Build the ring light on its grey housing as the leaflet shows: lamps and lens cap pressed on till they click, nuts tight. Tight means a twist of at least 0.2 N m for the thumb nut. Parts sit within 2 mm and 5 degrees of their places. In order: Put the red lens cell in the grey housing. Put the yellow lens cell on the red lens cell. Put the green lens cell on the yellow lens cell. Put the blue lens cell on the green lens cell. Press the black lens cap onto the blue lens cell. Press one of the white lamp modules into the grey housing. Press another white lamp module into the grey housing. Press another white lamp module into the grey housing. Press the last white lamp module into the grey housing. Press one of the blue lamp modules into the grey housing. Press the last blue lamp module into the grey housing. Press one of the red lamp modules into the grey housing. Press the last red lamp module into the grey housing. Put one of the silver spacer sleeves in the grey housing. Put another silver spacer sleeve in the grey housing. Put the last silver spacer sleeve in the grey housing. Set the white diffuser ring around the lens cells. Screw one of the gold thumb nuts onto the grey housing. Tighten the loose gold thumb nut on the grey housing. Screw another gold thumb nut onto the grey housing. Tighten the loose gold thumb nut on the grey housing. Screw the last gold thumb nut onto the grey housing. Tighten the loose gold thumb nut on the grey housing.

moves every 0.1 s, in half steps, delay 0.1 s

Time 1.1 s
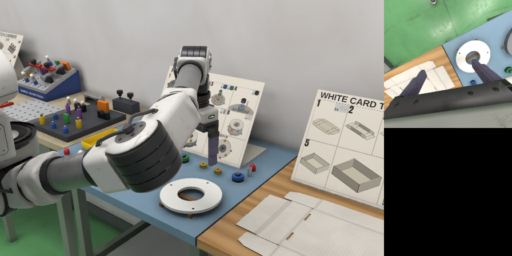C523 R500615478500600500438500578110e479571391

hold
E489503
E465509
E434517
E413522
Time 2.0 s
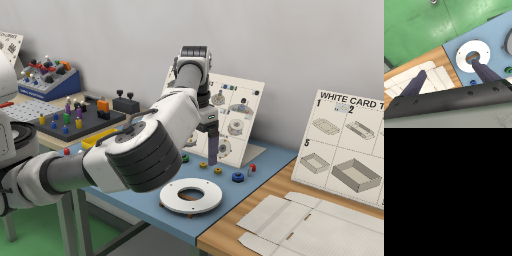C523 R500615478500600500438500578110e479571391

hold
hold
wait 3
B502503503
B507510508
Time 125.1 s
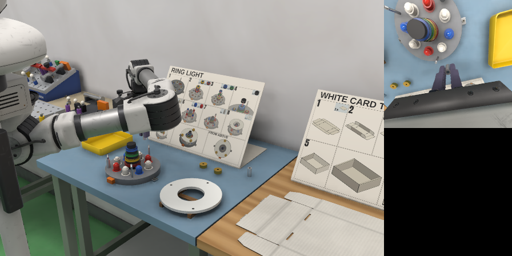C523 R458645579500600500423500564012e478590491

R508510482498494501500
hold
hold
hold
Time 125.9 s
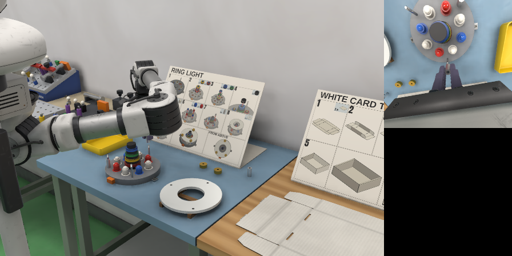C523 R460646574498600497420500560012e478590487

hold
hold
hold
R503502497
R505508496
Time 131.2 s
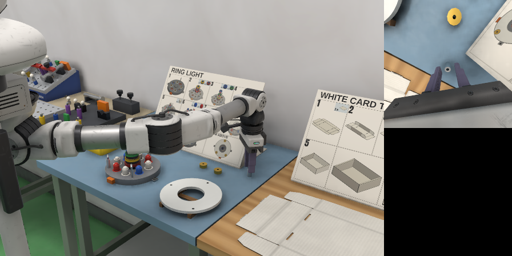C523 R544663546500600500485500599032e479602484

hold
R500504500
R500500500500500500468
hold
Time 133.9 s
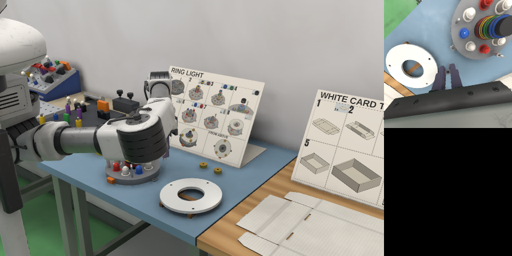C523 R473645541501600500448500585013e471589450

R400494491500484503500
R425508493500488503500
R455520496
R479516500500496500500
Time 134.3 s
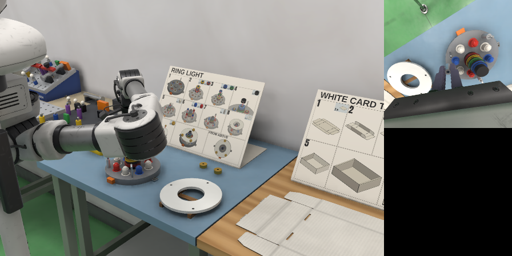C523 R453644539500600500439500579013e471588450

R493506501500498500500
hold
hold
R498504501
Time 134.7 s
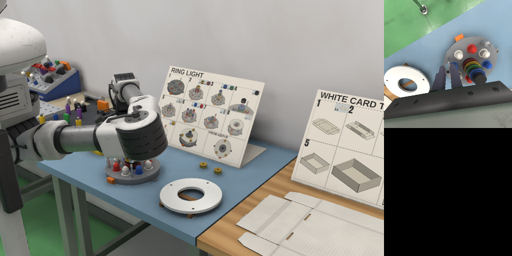C523 R450646539500600500438500579013e471588451

R496508501
R496516501
R498522501
R498534501
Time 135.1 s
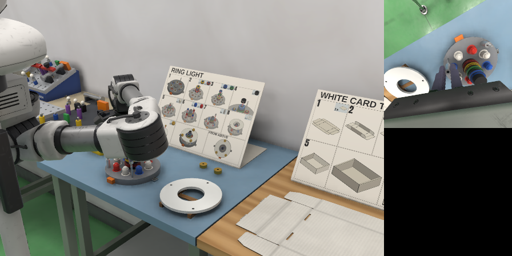C523 R450648539500600500438500579013e471589451

R498542501
R500544500
R500540500
R498528501
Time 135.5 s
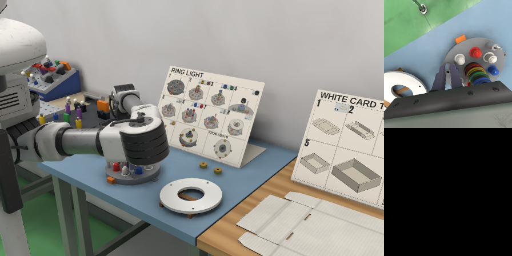C523 R450656539500600500438500578013e472593452

R498516501
hold
hold
hold
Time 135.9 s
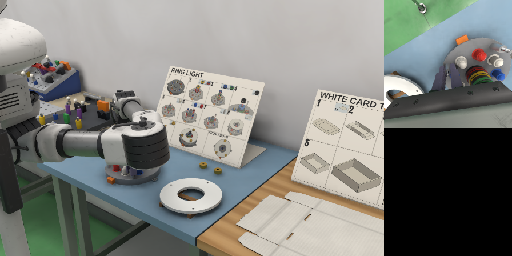C523 R450660539500600500438500579013e472595452

R498500501500500500510
R498500501500500500509
hold
hold
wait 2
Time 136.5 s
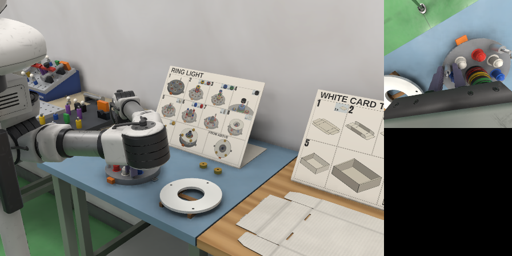C523 R449660539500600500438500578022e473595452

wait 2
R502482499e499500496
R503460497500502500540
R516438494500512500540
R533428490500526500540
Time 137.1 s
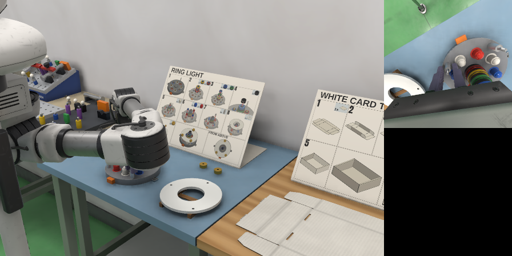C523 R450656539500600500438500579022e472594452

R564452482500548500540
R588484477501568502535
R601510474500578503500
R603518473498580501500
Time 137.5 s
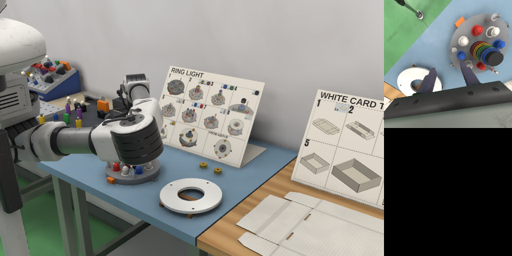C523 R462646536500600500466500594064e469589446

R603522473499580498500
R604522474502580499500
R603522473502580499500
R601522474500578500500
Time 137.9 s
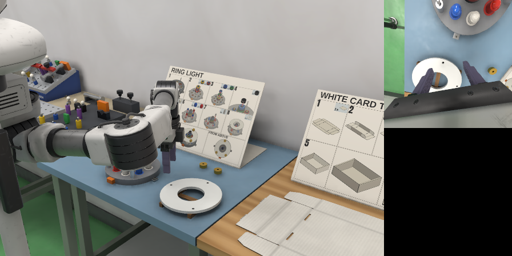C523 R483650530499600500523500597071e466589441

R598526476500576500500
R590532479500568500500
R562536484499548498500
R535536491499526498500
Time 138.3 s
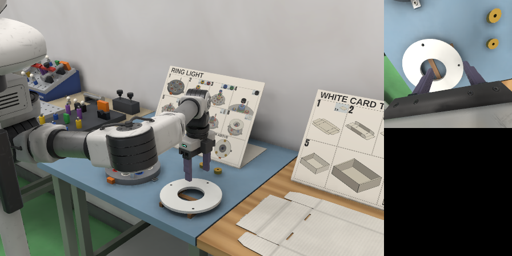C523 R503656524499600500570500571071e467591442

R514522498500510497500
R503508500
hold
R500500500500500500500
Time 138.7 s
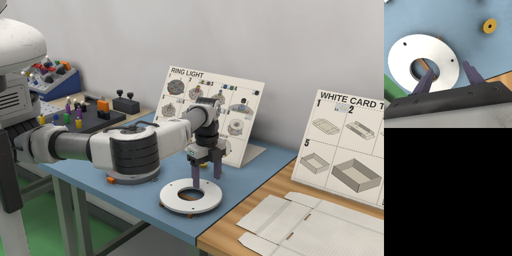C523 R508661523500600500578500562071e468594443

hold
hold
R503502500
R507506499
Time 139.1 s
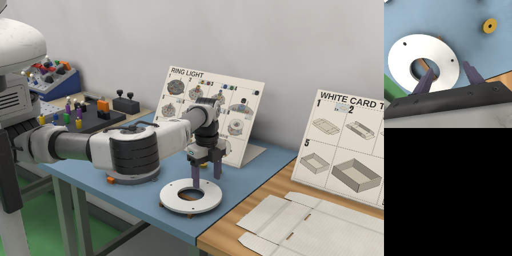C523 R508661523500600500579500562071e468594443

R507512499
R504516499
R502516499
R500514500
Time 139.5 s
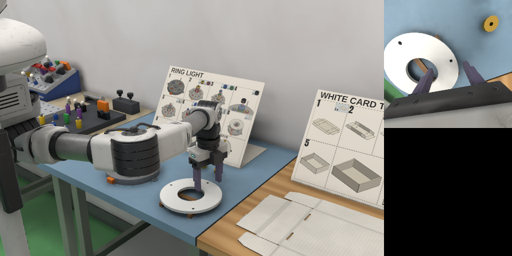C523 R509663522500600500578500562071e468595443

R500510500
hold
R500502500
R500500500500500500460
R500500500500500500460
R500500500500500500460
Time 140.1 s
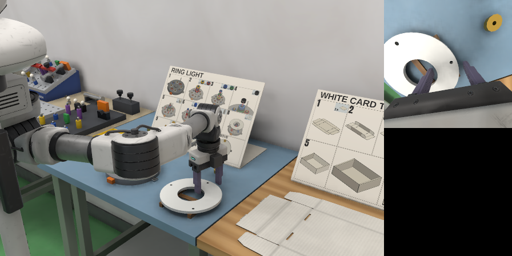C523 R509665522500600500578500562071e468596443

hold
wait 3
R500500500500500500460
R501500502500500500460
R501500502500500500490
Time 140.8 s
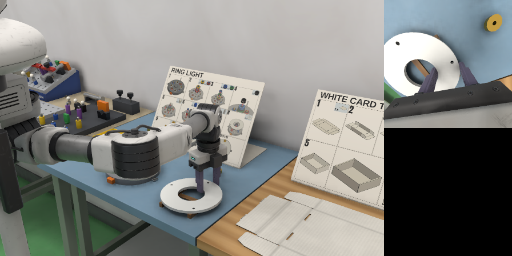C523 R509665522500600500578500562052e468596443

R500500500500500500490
R500500500500500500490
hold
R500500500
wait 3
R494482502500496500500
R487464506500488500500
R469456513500474500500
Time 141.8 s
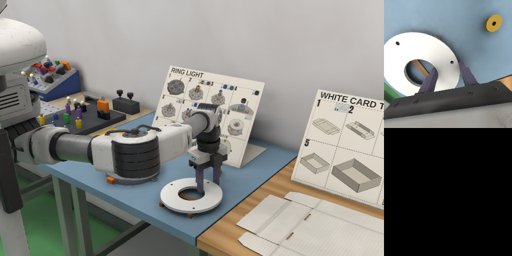C523 R509664523500600500578500563052e468595443

R452458520500460500500
R443466525498452501500
R441472527498448501500
R440478528498448501500
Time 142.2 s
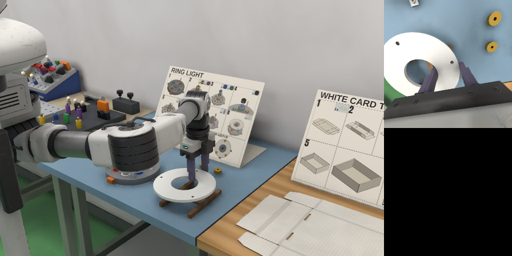C523 R501656527501600500559499580052e468591443

R441480527500448500500
R441480527500448500500
R441478527498448501500
R440478528498448501500
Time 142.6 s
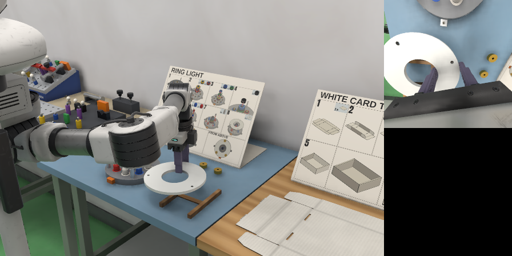C523 R488652533501600501525499597052e468589444

R441478527498450501500
R441480527500450500500
R441480527500448500500
R440480528498448501500
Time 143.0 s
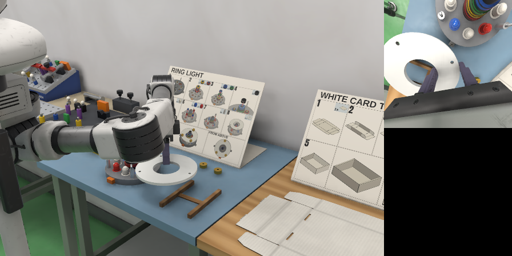C523 R476647539500600500488500599052e470588448

R441478527498448501500
R441478527500448500500
R441478527500450500500
R441480527499450498500
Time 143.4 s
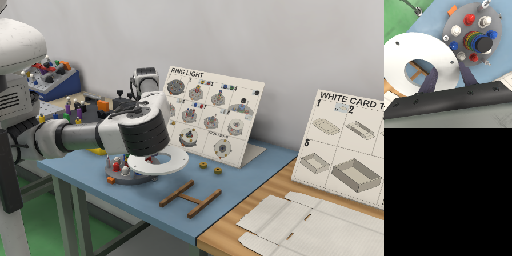C523 R464643544500600501452499588052e472587454

R442480528499448498500
R441480527500448500500
R441478527498448501500
R441480527498448501500
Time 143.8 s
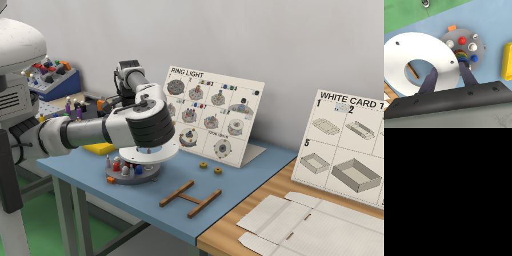C523 R451639550500600501423500564052e475586463

R441480529499448498500
R442486528499450498500
R444498527500452500500
R451532523500458500500
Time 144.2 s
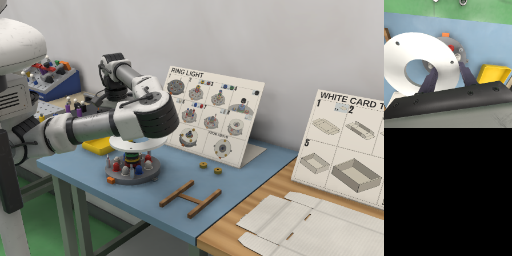C523 R439635556500600500405500531052e477585475

R462564517500468500500
R479570510500482500500
R494554502
R500528500
